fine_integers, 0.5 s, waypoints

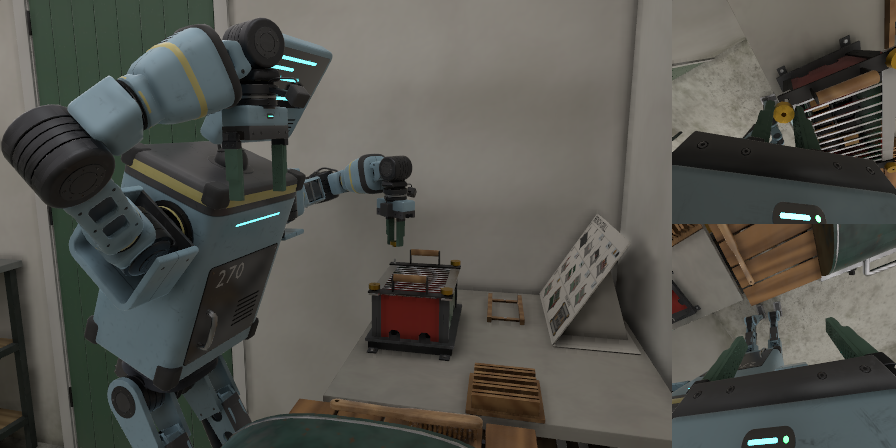R 325 -266 442, 0 0 -100, 0 -100 0, 110. L 297 481 206, 0 0 -100, 87 -49 0, 27. Base. Camera 772 -968 532, -41 90 -18, 91 41 -2
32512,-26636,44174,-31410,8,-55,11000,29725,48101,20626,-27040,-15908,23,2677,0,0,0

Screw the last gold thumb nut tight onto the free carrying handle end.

32517,-26576,44139,-31415,5,-29,11000,29867,47304,20386,-23675,-20569,51,123,3,-3,-1
